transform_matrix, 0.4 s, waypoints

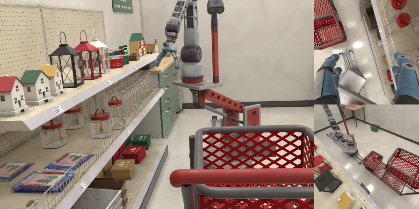R 574 169 377, 29 7 -95, 57 -81 12, 126, tips 18 -74 147, 18 74 147, -18 74 147, -18 -74 147. Base. Camera 1684 2056 631, -46 -86 -23, -87 49 -7
matrix: 0.770 0.567 0.293 0.574 0.576 -0.815 0.066 0.169 0.276 0.118 -0.954 0.377; gripper: 0.126; thumb: 0.018 -0.074 0.147; index: 0.018 0.074 0.147; middle: -0.018 0.074 0.147; ring: -0.018 -0.074 0.147
base: 0.000 0.000 0.000

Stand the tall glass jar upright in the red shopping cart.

matrix: 0.772 0.564 0.294 0.570 0.571 -0.818 0.069 0.169 0.279 0.115 -0.953 0.336
